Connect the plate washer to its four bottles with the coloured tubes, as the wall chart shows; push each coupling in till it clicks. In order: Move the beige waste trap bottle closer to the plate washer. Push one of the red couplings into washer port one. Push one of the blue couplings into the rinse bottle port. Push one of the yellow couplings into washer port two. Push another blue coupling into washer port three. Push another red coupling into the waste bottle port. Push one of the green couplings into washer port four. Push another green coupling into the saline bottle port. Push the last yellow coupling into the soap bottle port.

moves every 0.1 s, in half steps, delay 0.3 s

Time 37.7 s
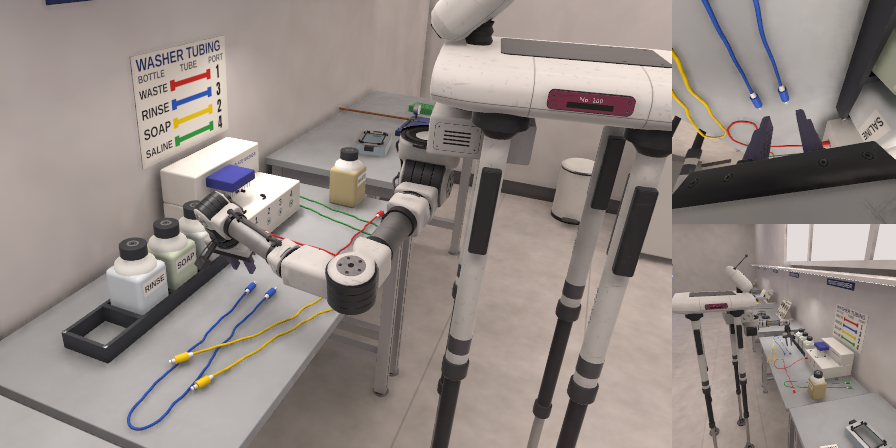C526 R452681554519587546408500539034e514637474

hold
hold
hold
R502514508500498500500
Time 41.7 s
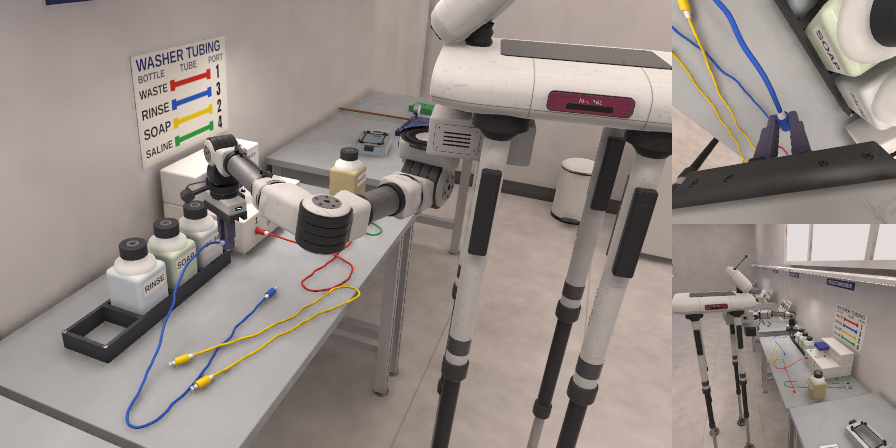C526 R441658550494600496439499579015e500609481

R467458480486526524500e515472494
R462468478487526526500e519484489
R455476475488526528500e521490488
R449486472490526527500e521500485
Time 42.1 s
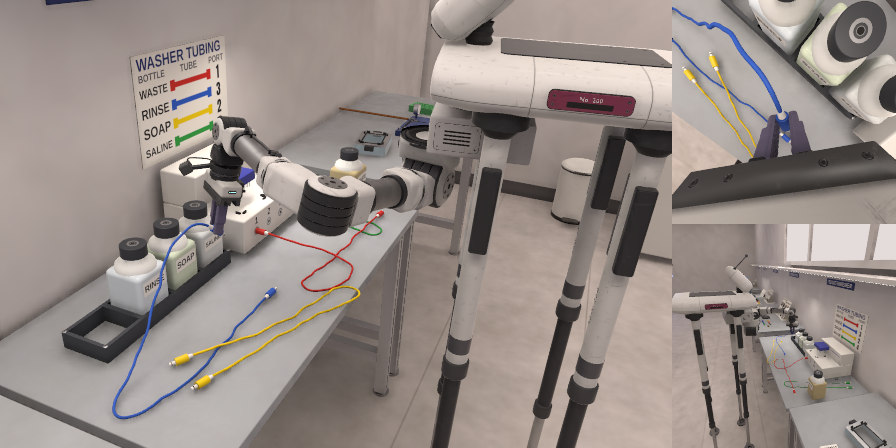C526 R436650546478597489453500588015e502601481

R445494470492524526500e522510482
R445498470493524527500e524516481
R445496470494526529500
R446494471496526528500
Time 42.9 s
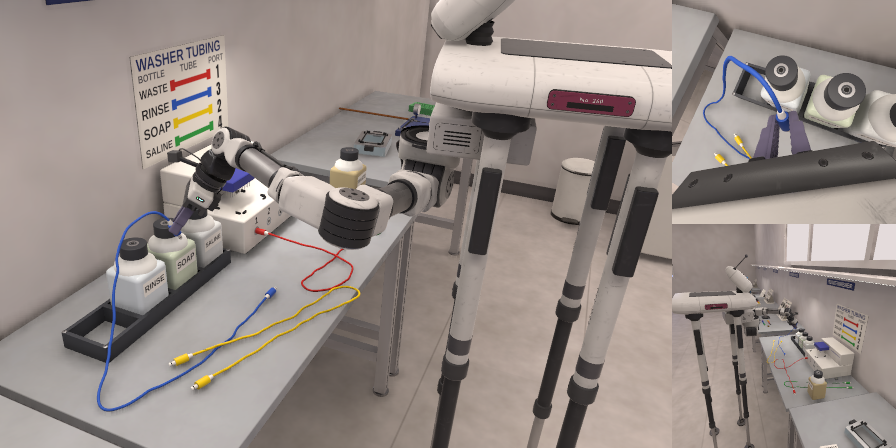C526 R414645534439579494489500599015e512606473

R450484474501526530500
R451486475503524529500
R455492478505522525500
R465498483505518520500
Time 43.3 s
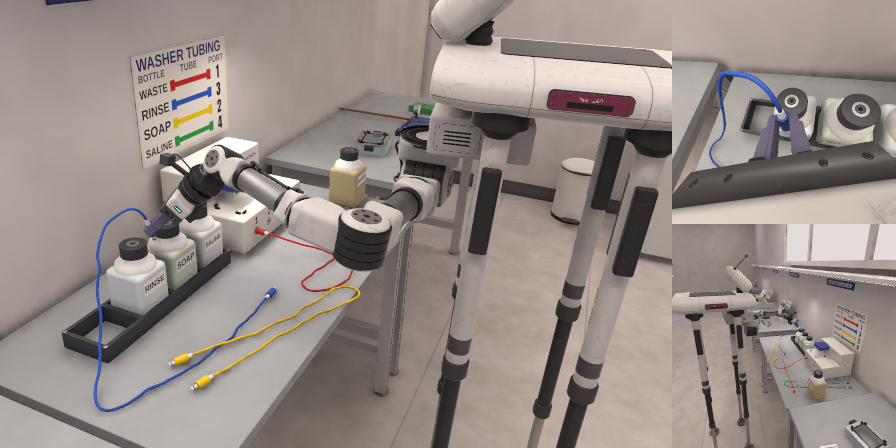C526 R403642528424565506508500600015e518614470

R476502486502514515500
R486506492501508509500
R494508497
R497506499501502502500
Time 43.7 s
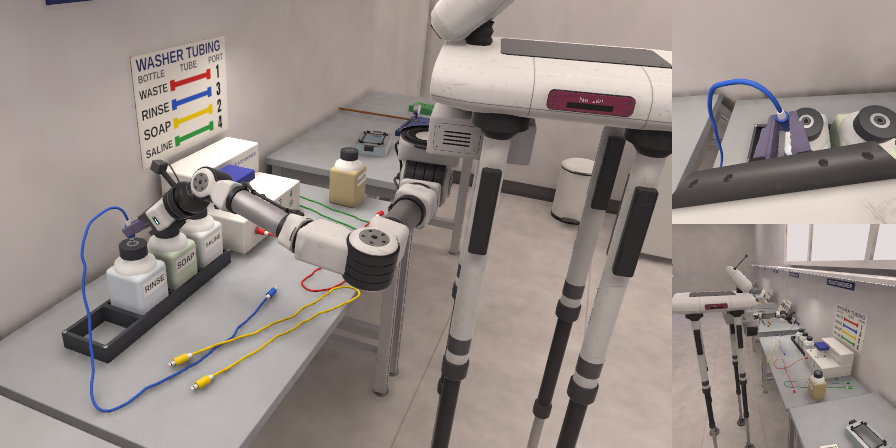C526 R395642525417553519522500598015e521621468

hold
hold
hold
hold
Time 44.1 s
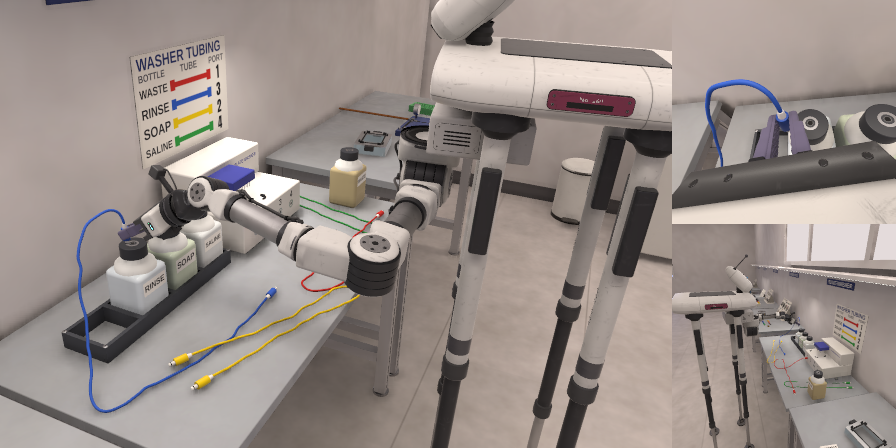C526 R394643524416551521524500597015e521623468

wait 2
R498502517
R496506533
R497508546
R495510547501498502500
R497514534
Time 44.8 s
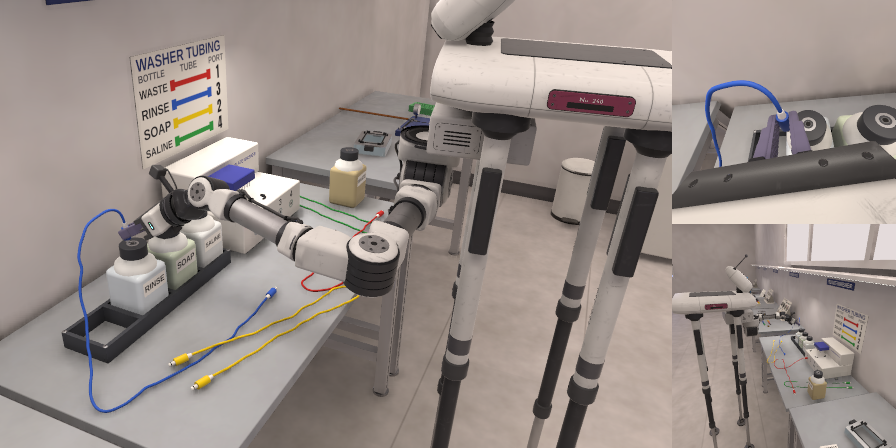C526 R394643527416551521524500597015e519624469

R499518514
R501520502
R500520500500502500500
R500522500
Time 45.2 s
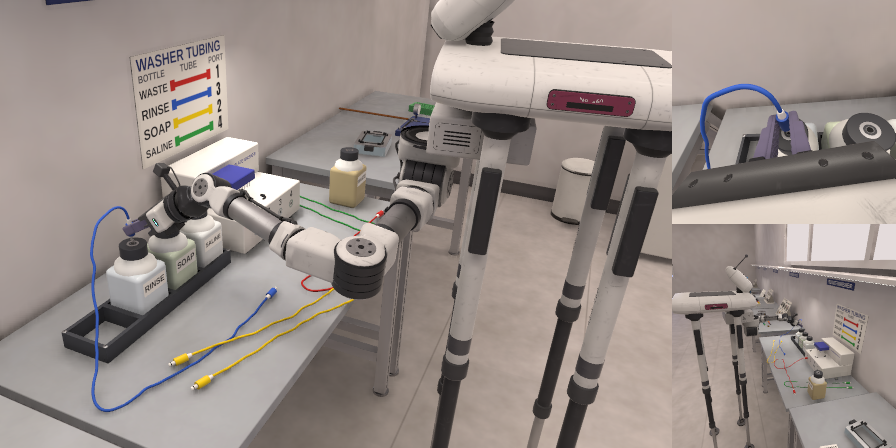C526 R393646534416550520523499597015e516627471

R500526500
R500530500
R500528500
hold
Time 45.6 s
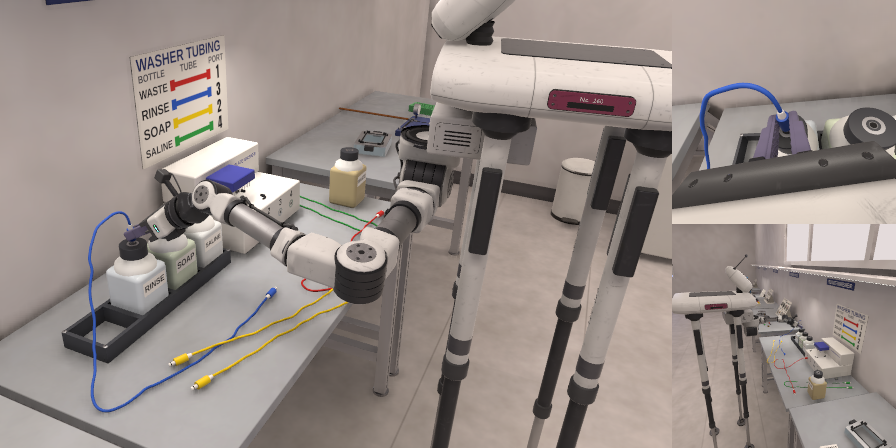C526 R393649534415549521524500597015e517630471

hold
R498512501
R498506501
hold
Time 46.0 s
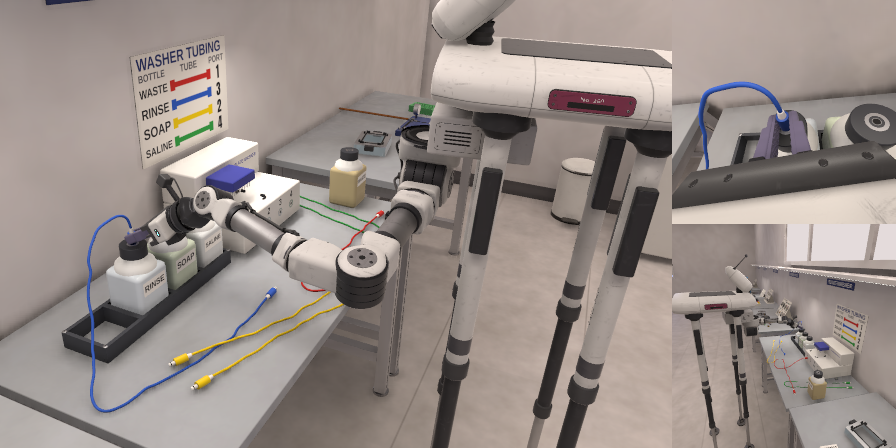C526 R393651534415548521524500597015e517631471

hold
hold
hold
hold
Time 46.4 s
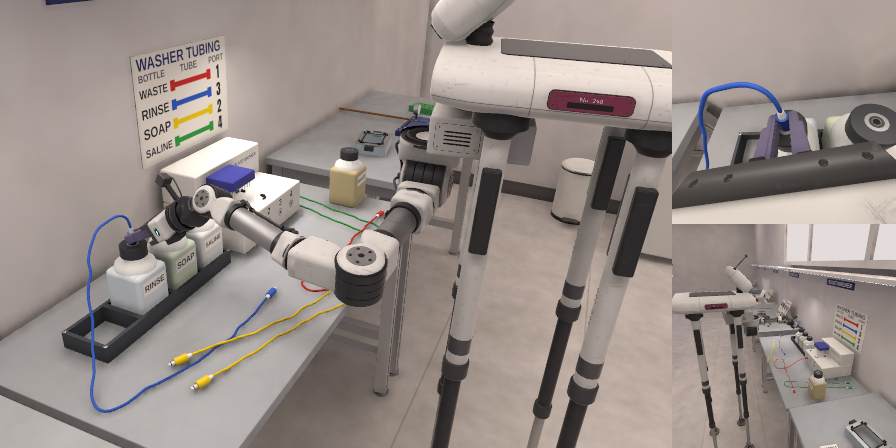C526 R393651534416550521524500597015e517630471

R500504500499500498512
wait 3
R498502501
hold
R503498498
R510496497
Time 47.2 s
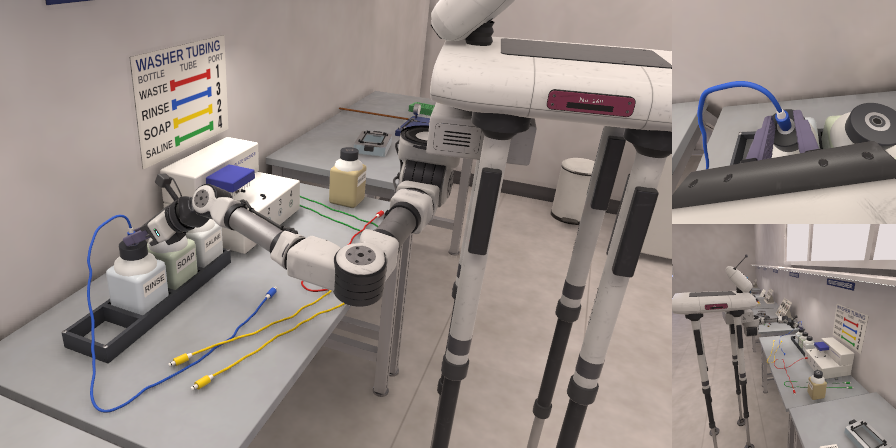C526 R393651534416550521524500597027e516630471

R520490495502498499500
R532482491
R540480486498494497500
R547482477498486492500
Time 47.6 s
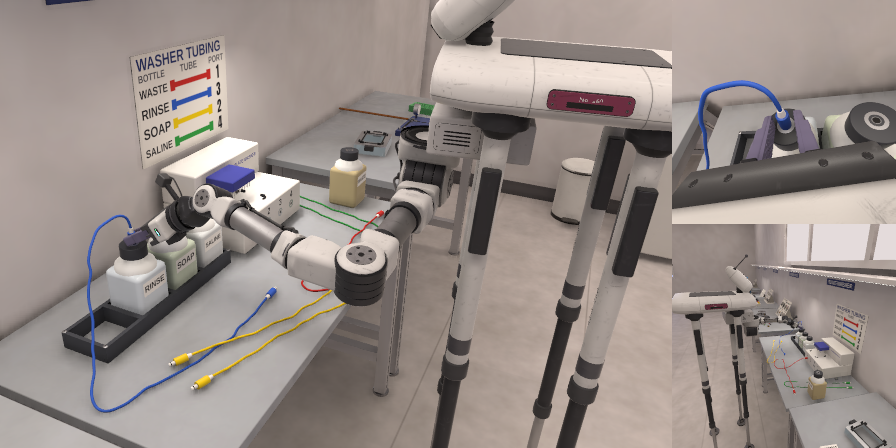C526 R394651534416550520524500597027e518630471

R548490472497474488500
R545500467497464483500
R543506466500458479500
R541510462500454477500
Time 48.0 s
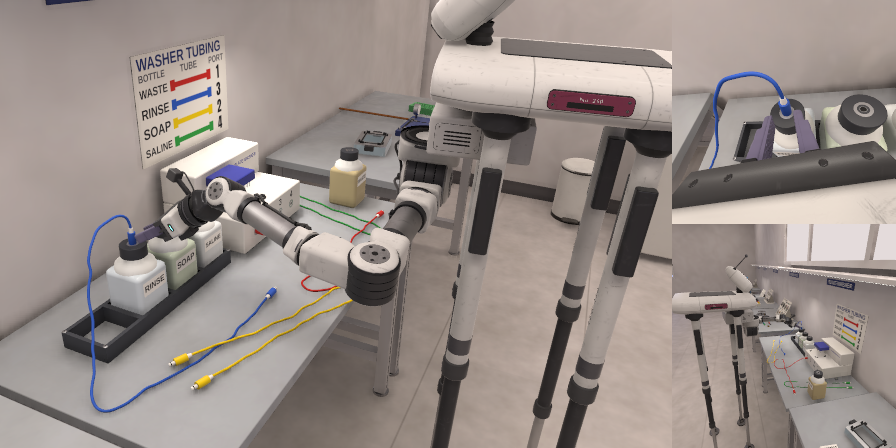C526 R403647530417554514516499599027e524626468

R542514461502452476500
R543514463504452475500
R543514463506450475503
R544514465507450477500e479476508
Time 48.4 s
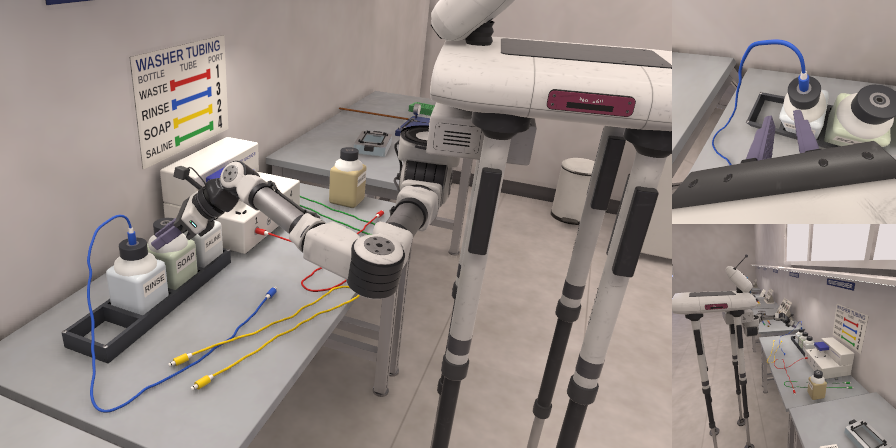C526 R413648523425565489485499599027e521621468

R546514464510450478500
R545512467512452477500
R544512468513452479500
R545512469517450481500
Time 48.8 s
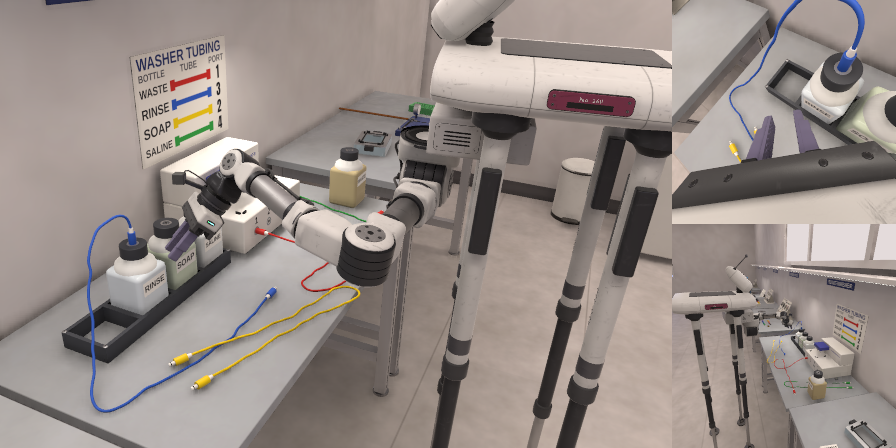C526 R422651515444577470452500588027e518617470

R546512471518450483500
R546512471519452484500
R543512470518452487500e525400495
R541510467517450490500e535370493
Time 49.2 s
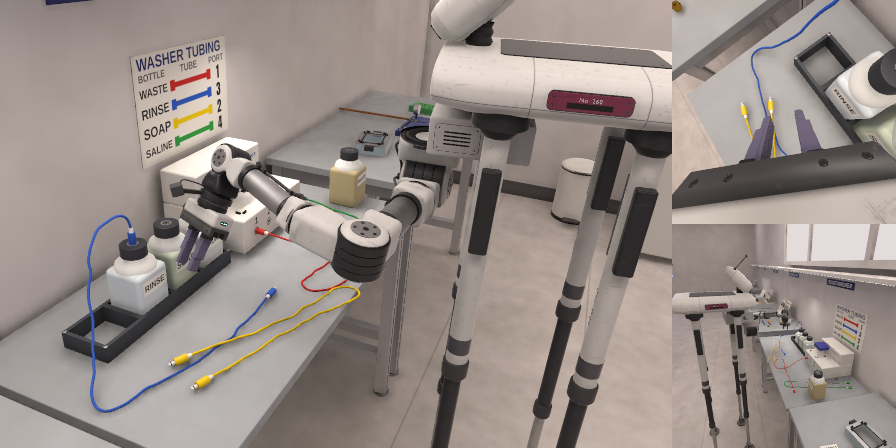C526 R432653508468588464424499565030e516619470

R542504461514448492500e531430493
R536506463513448495500e523492491
R530506457508448498500e525476495
R529504455504446500500e526468497
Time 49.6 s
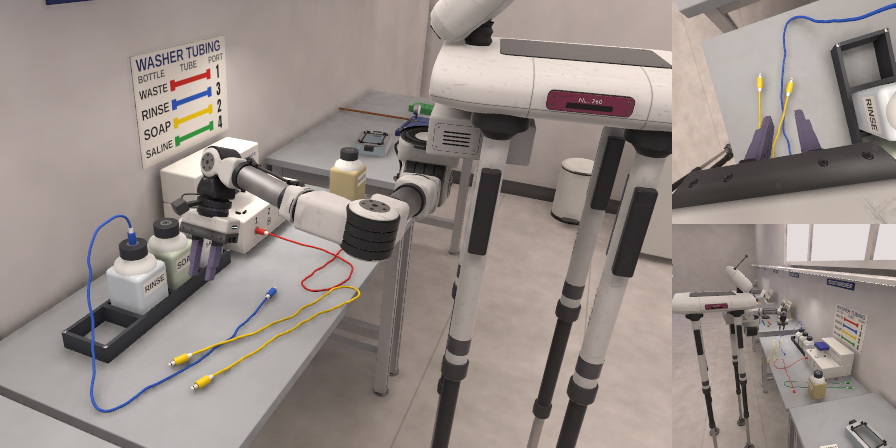C526 R441656502488594468406500534030e522604469

R528500453503446501500
R527502452504446500500
R528504453504448500500e520492495
R527502454503446501500e525468499
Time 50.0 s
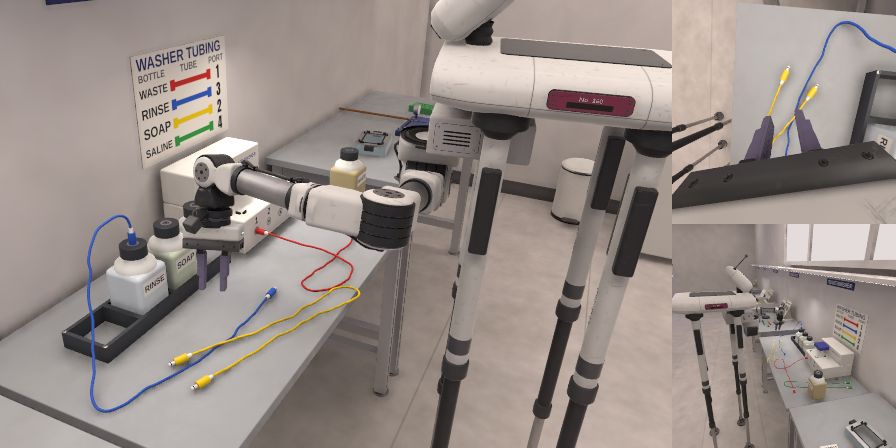C526 R448657493501596471400500495030e527600468

R527500454501446502500e523470500
R528502453503446501500
R527504454503448501503
R527504454503448501500
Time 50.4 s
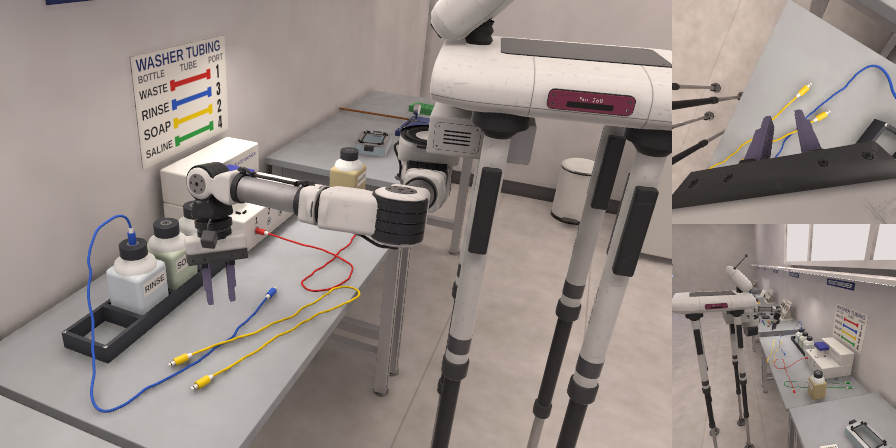C526 R454657483511597476410500457030e532596467

R525502455501446502500e526502494
R525502455501446502500e525500495
R522504459501448502500e520504495
R516508463502448503500e516508495
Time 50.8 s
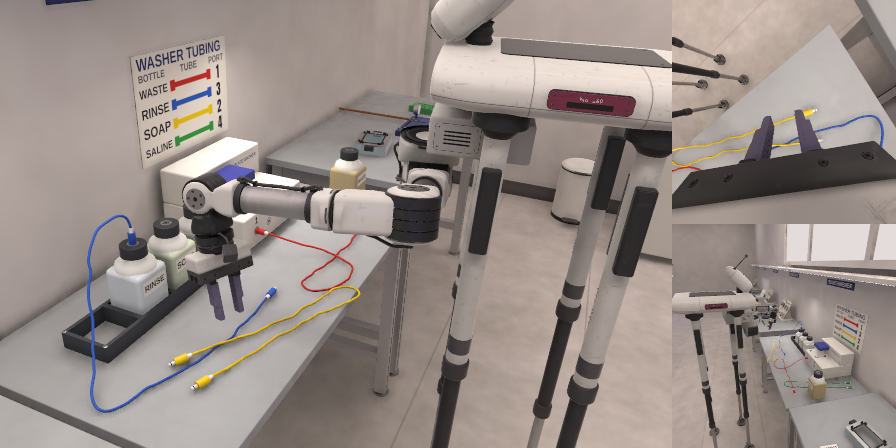C526 R459658473518597484433501426033e538597465

R503514473500446504500e505510497
R491520484499446503500e495514499
R480526498499446503500e481518499
R469532507499446503500e473518502
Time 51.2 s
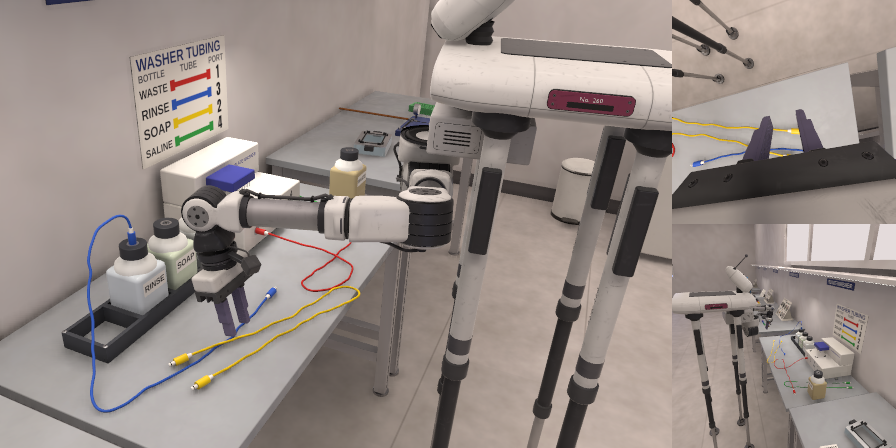C526 R463659465521598493467500406033e541599464

R460534512500448504500
R459536513500448504500
R459536513499446503500
R460536512498446504500
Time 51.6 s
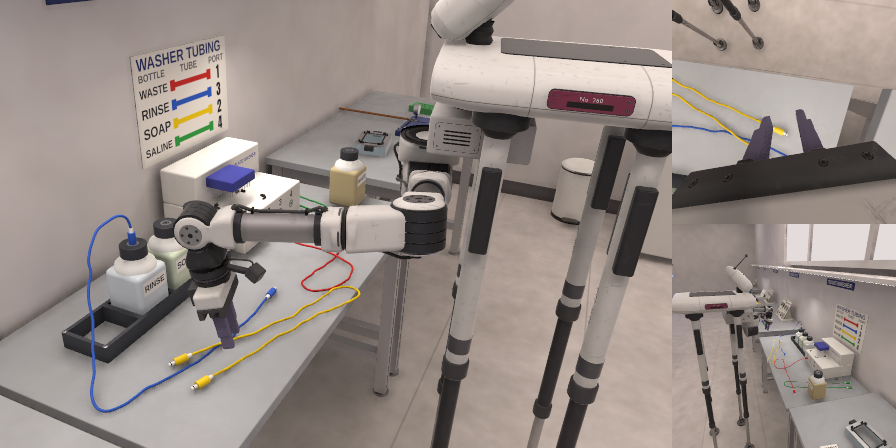C526 R458665465520598501506500400033e536603465

R460536512498448504500e475518505
R460538512498450504500e474516506
R465536511498454504500
R473534509499462503500
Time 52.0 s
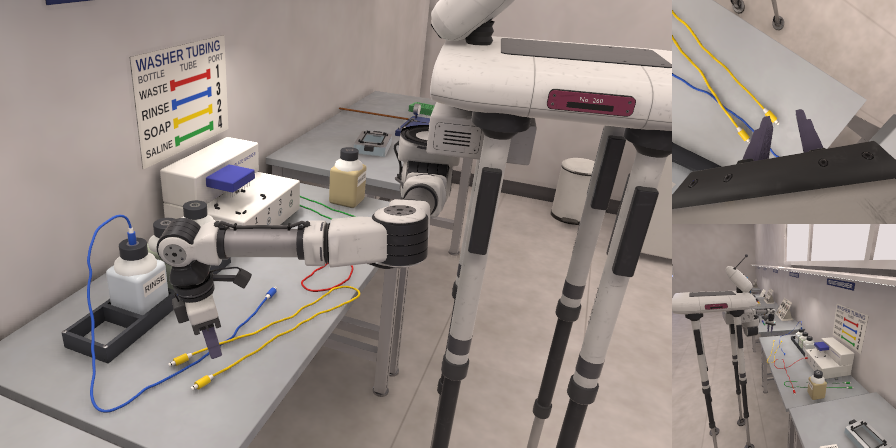C526 R450673467515599507544500410033e530608466

R481528504498474501500
R489520502498486501500
R494512501
R498506501500498500500
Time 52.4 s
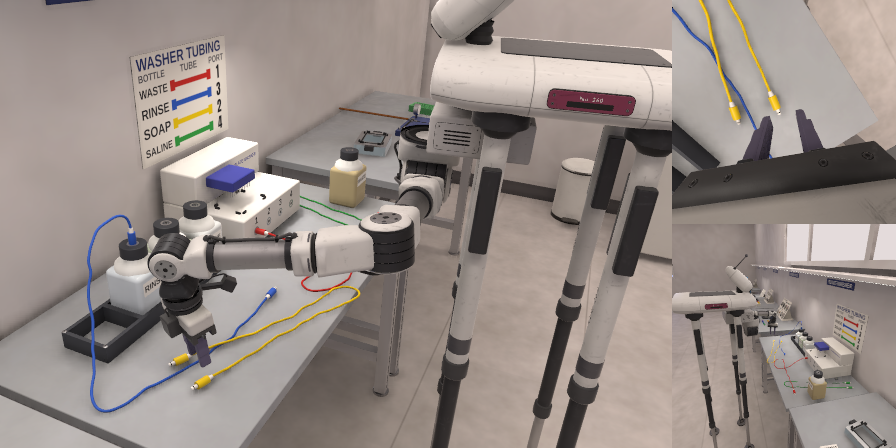C526 R443680469511599510569500428033e526612467

R500502500
hold
hold
hold
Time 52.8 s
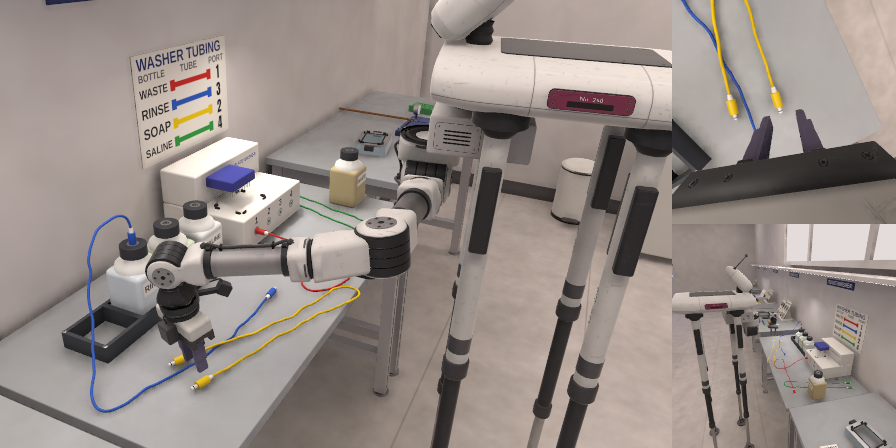C526 R442682470511599510572499431033e525613467

R500508504
R503520510500498500500
R507538519501494502500
R508550525499492503500e511518496
R508552525499494503500e503518498
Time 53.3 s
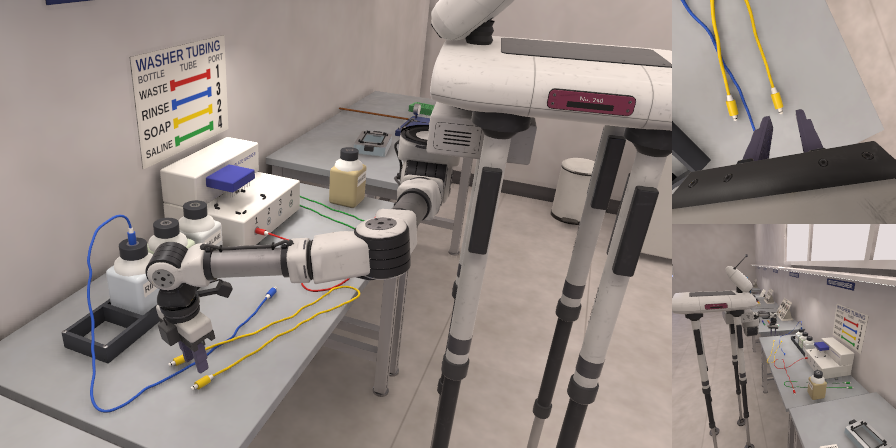C526 R442684470510599510573499431033e525614467

R507548519500494500500
R505542513
R502536508
R499522503
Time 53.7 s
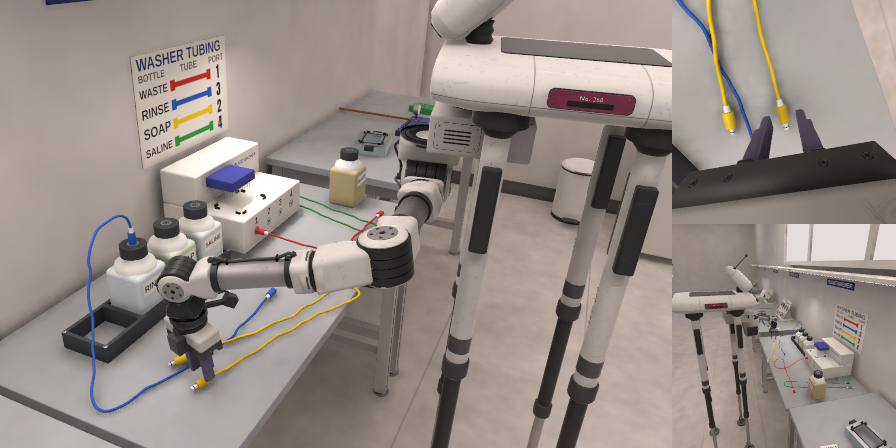C526 R444694475509599511576500435033e527618466

R501514502
R500506500
hold
R500502500500500500467
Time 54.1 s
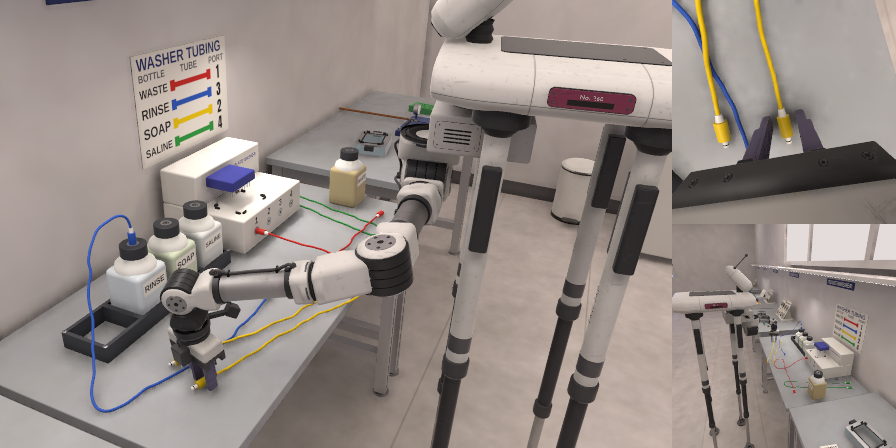C526 R444700476509599511577500436033e527622466

hold
hold
hold
hold
hold
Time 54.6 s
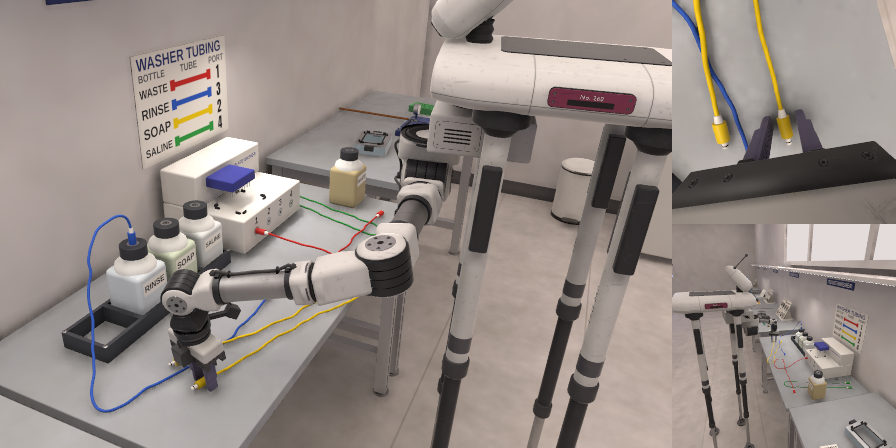C526 R444700476509599511577500436016e527622466

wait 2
R500494500
R499486503
R502472508500502500500
R504462519500504500500e505472497
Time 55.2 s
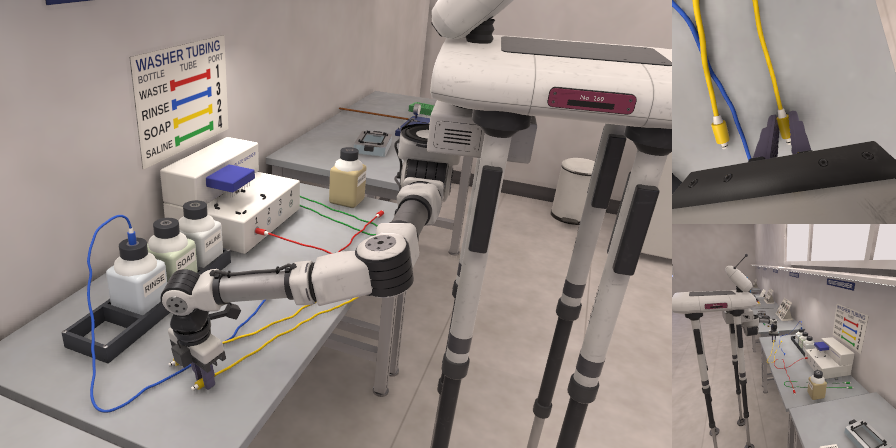C526 R444700476509599511577500436016e527622466

R507458540500510500500
R511462563500516500500
R516470586500522500500
R520480602502524499500e490486503
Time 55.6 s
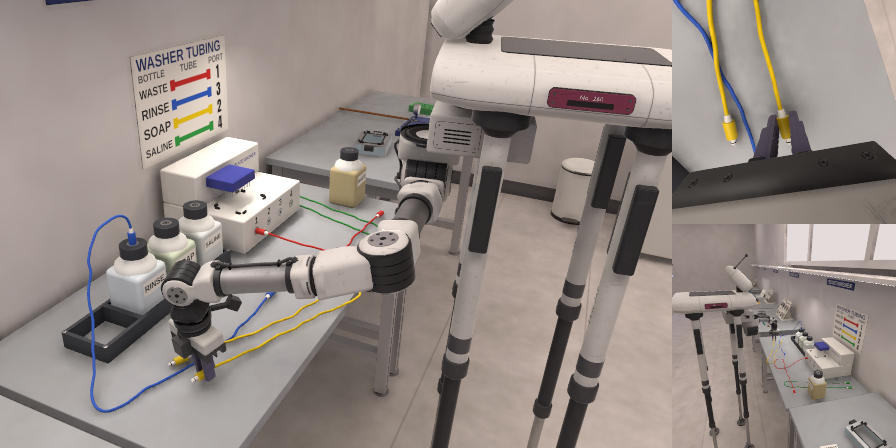C526 R445694479509599510575500434016e528617466

R521484611502526499500e479482508
R519486612502528499500
R520488613502528499500
R519486612500526500500e462496515
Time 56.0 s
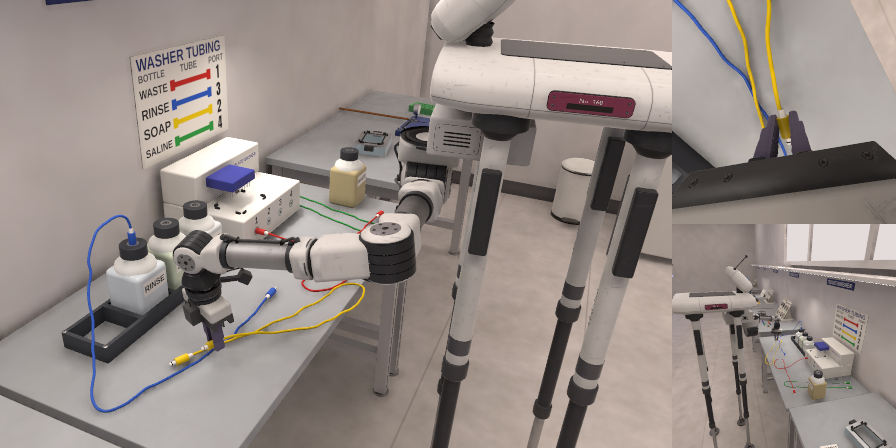C526 R448688501510599509562500421016e526613466

R519486612500528500500e454492520
R519486612502528499500e444488528
R520486613502526499500
R520486613500526500500
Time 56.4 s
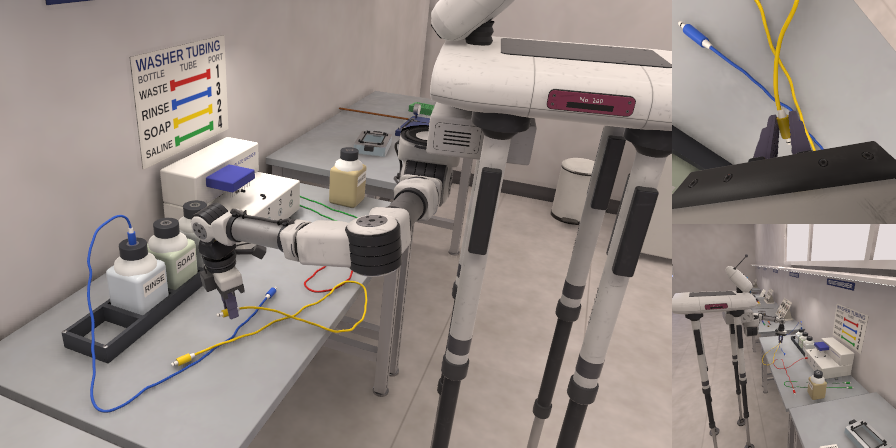C526 R452685522512599506547500412016e518612470

R519484612500528500500
R521486611501528497500e428498551
R519486612502526499500e428490559
R519486612500528500500
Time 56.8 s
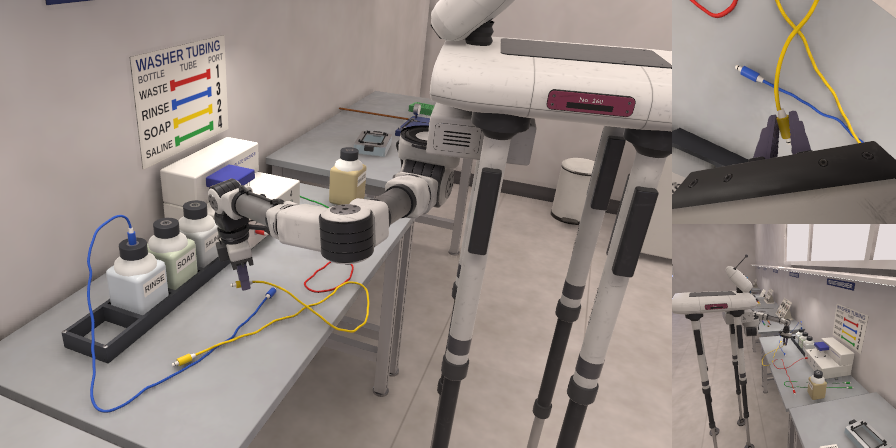C526 R456682546513599504528500404016e505611477

R519486612500528500500
R519488612502526499500
R519488612502526499500e434498585
R519486612500528500500e436494593
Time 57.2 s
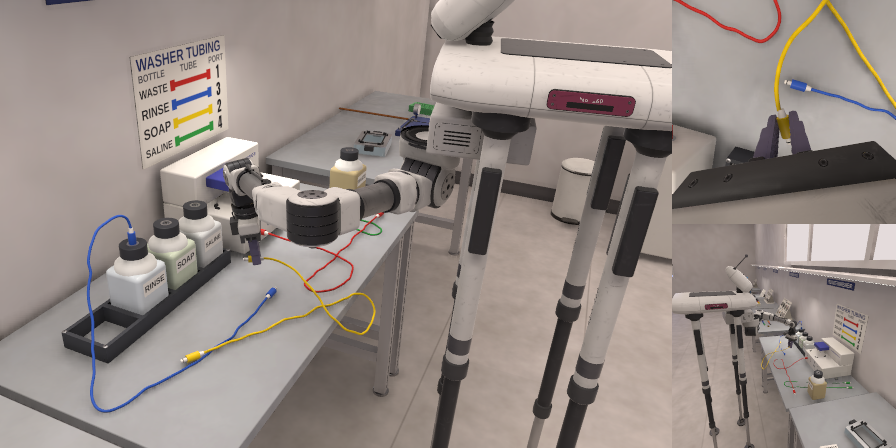C526 R460679569514599501508500400016e489610491

R519484612500528500500e442494599
R519486612500526500500e449498599
R518488610500526500500e457498604
R517488608502526499500e465498602
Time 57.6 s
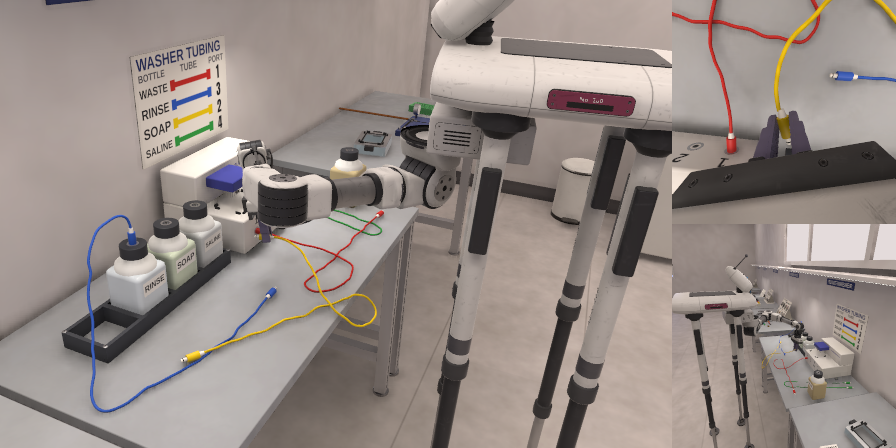C526 R463676593514599498487500401016e475609510

R516498595502524499500e474504594
R513510578501520502500e482508580
R508532553501512502500e489518553
R505544532500506500500
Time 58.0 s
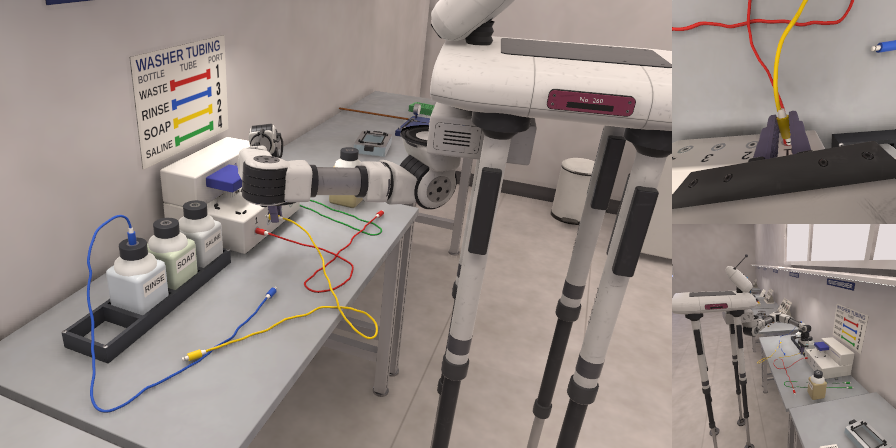C526 R467674616515599495469500405016e467609532

R501552513500504500500
R500548504
R500536500
R500520500
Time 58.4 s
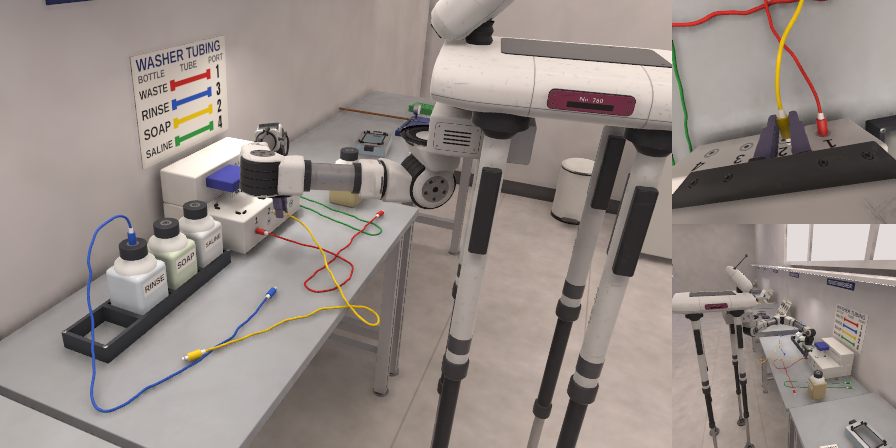C526 R469682627514599493460499408016e466614541

R500510500
hold
hold
hold
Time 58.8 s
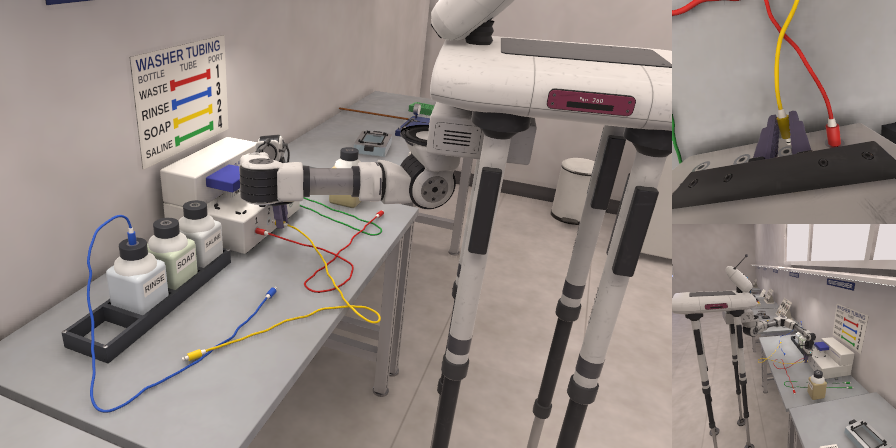C526 R469688627513599494460500408016e466617541

hold
R498500504
R496502509
R495502512502500499500
R494502513
R492502510
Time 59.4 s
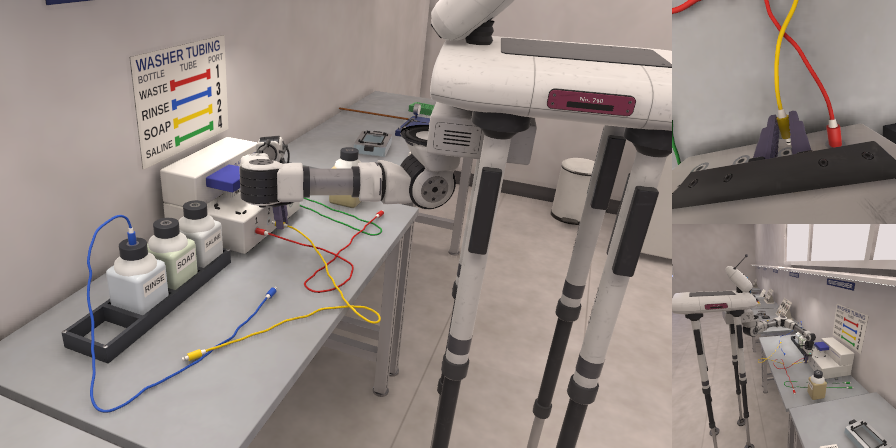C526 R468688627513599494460500408016e466617542

R491500508
R485500506e499494510
R483500507
R482500508
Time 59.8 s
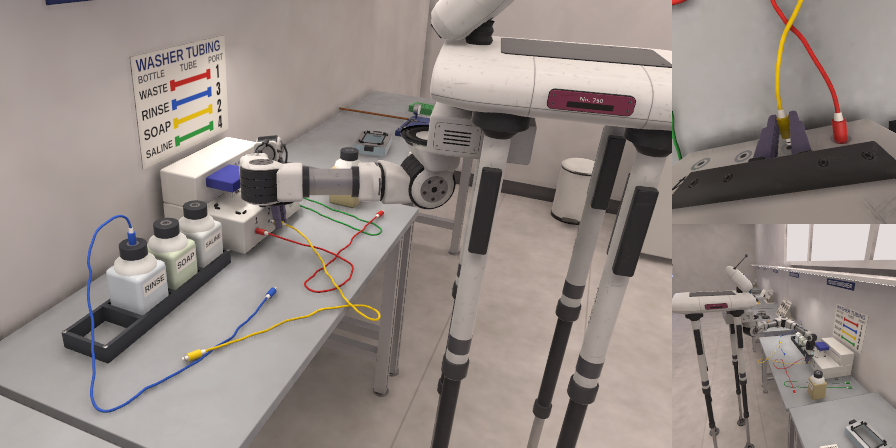C526 R467688629514599494460500408016e465618544

R476498510
R477498509
R477500509
hold
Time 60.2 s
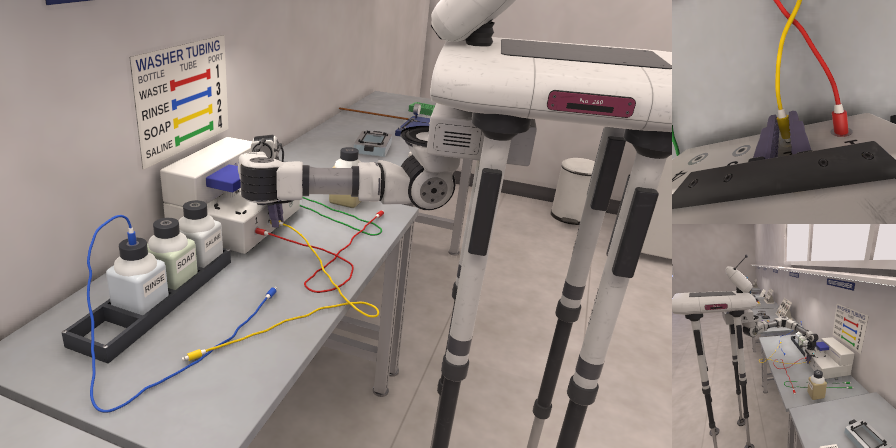C526 R464688631515599494460500408016e465618546

hold
R492500502
R497500499
hold
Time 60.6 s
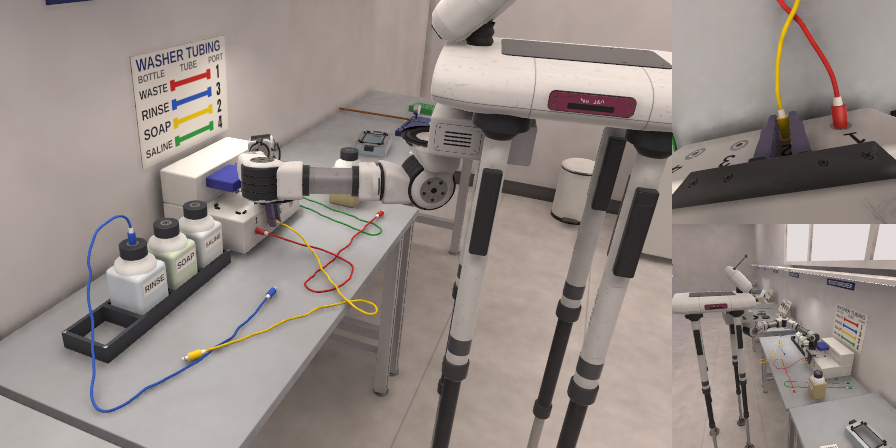C526 R463688631515599494460500408016e465618547

R497498499
hold
hold
hold
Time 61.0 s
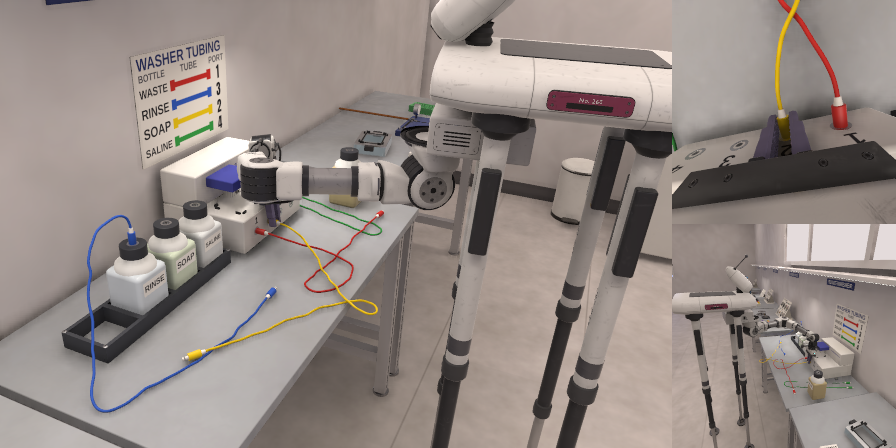C526 R463688631514599494460500408016e465618546

R497498499500498500512
hold
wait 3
R500500500
R500498500
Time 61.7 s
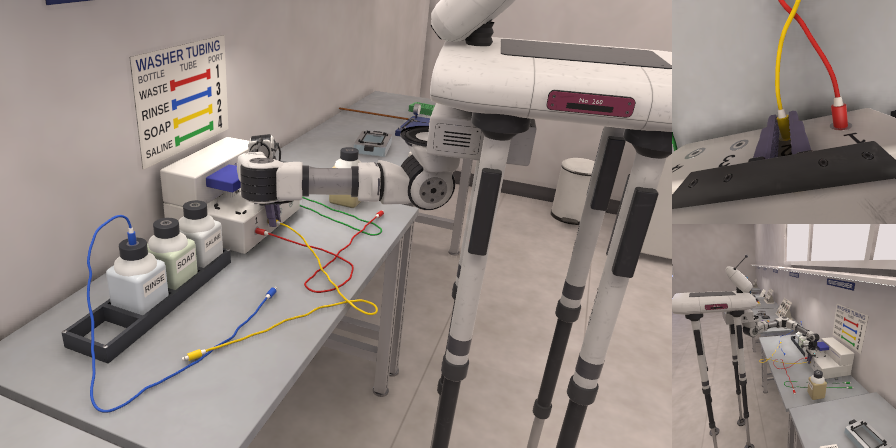C526 R463688631515599494461501408027e465618546

R500492500
R502480499
R502466499
R503454498501502502500e501468497
R504444495501504502500
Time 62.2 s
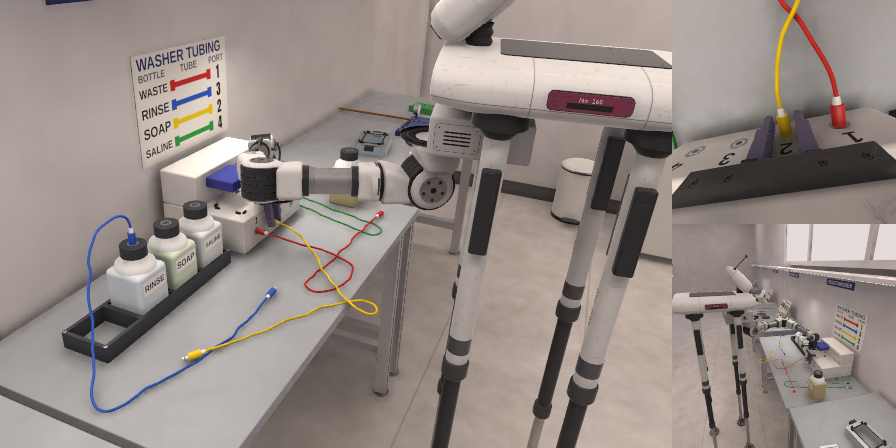C526 R463687631514599494461500408028e465617546

R504436491500510500500
R503432485500516500500
R502434476501524502500
R501436467501530502500e507462473
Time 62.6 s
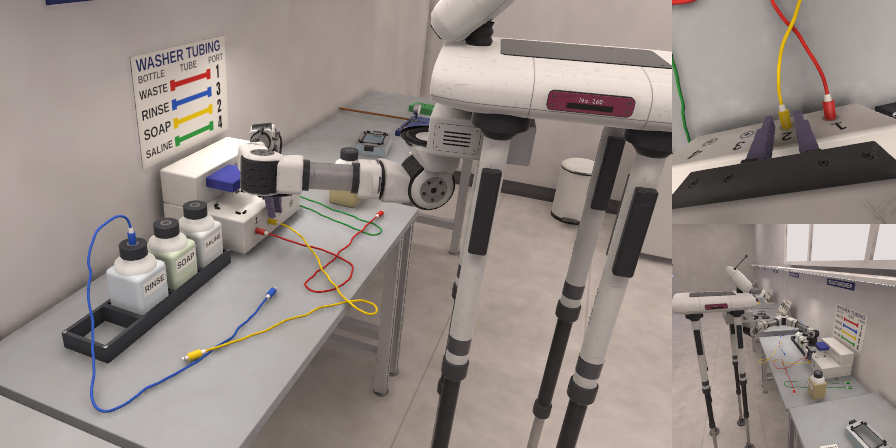C526 R463677630513599495459501409028e466611544

R503446457499534503503
R504458447502538503500
R503474438502538503500
R503486429501538502500
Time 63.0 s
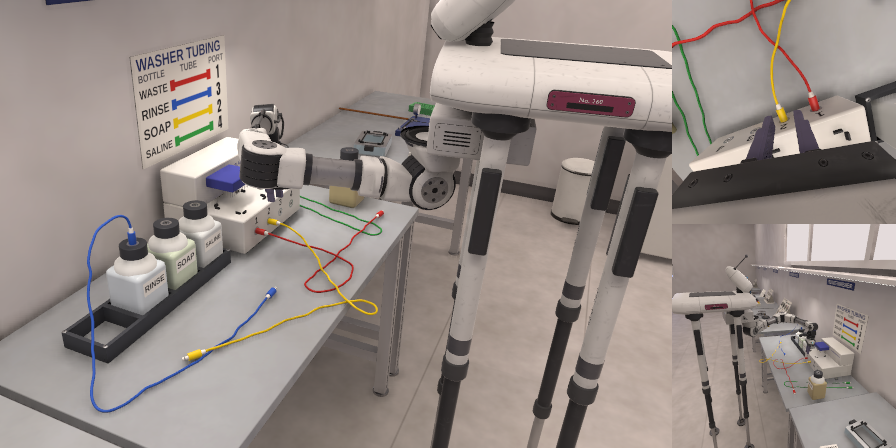C526 R464663625511599493443500418028e467604538

R507496424501538502500e520498428
R506500423503538501500e526498422
R505500421503538501500
R505500421503538501500
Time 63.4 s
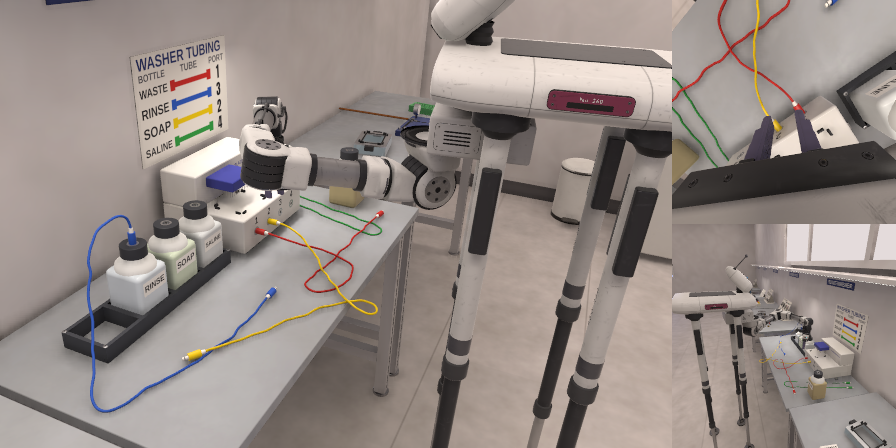C526 R465658611506599492422500437031e470603524

R506500423504538502503
R506500423503538501500
R506506423503538501500e547512426
R505514425503538501500
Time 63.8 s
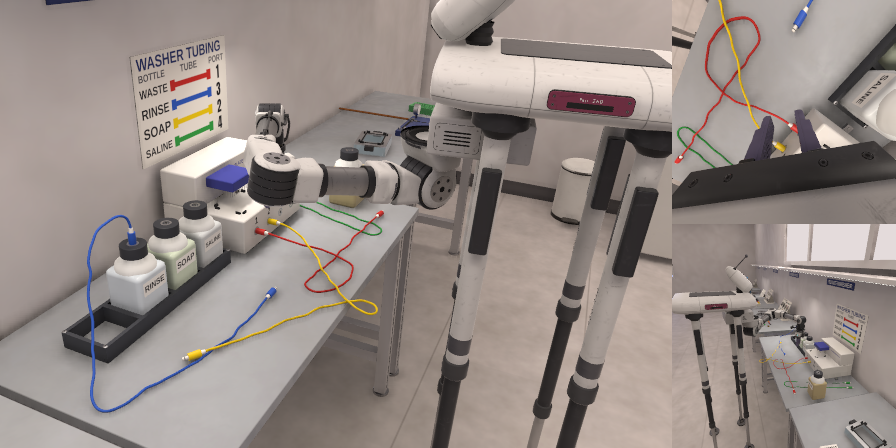C526 R466658594503600493408500461031e478605507

R506524431503538501500
R505534437503538501500
R504544440503538501500
R503550442503538501500
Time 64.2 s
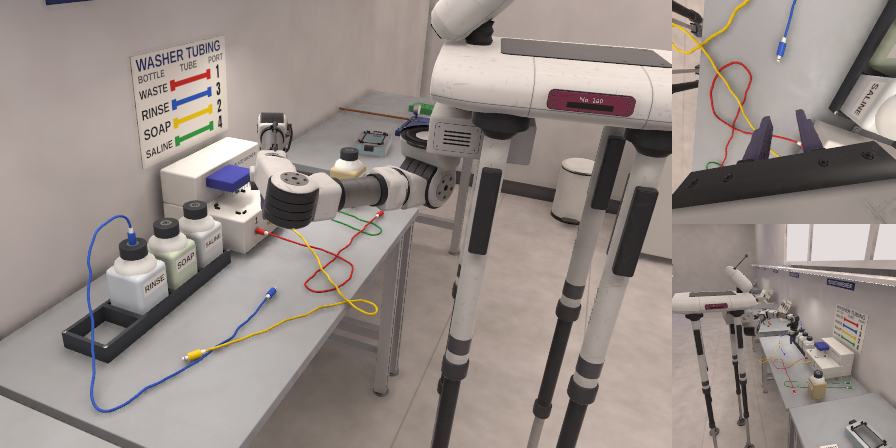C526 R468661577500600496400499492034e488610492

R504554444502538499500
R504554447503536498500e555528459
R502552452503532498500
R503546461503526501500
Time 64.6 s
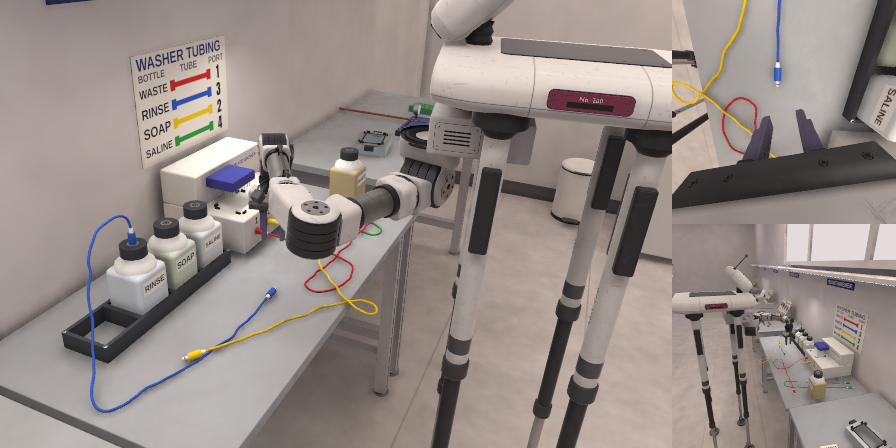C526 R468671564499600498402499520034e500618481

R501536474501518502500
R501524486500508500500
R501514495
R501506497500500500500
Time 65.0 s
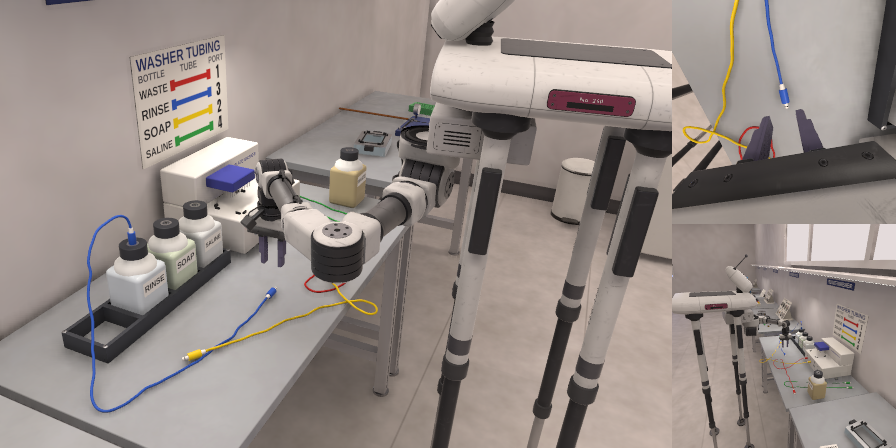C526 R469680556499600500407499538034e509623475

hold
hold
hold
hold
